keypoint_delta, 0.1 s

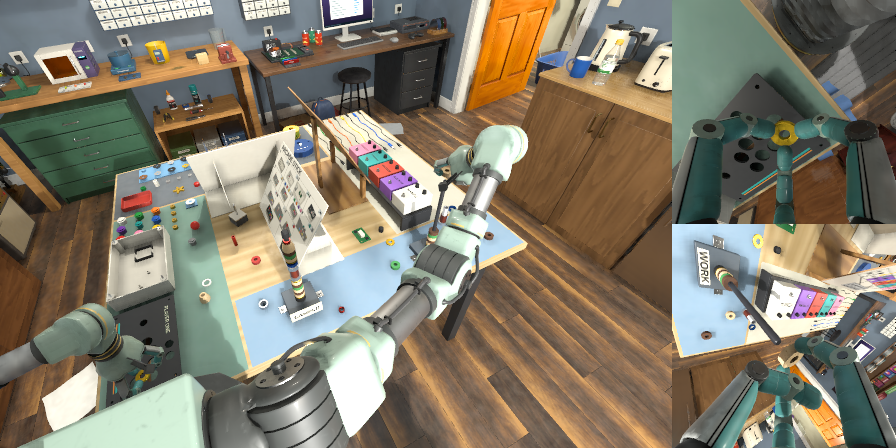R 281 522 708, -12 75 65, -14 -66 74, 35, tips 0 29 102, 20 11 148, -22 11 148. L -515 776 290, -1 100 0, 18 0 -98, 25, tips 0 21 132, 18 -9 132, -18 -9 132. Base. Camera 857, -4 70 71, 100 5 0

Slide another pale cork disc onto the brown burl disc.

R500503500497490511502510489t500500500i490499497m510498497 L500500500498500515503500486t500496498i493504495m506502497 B500500500
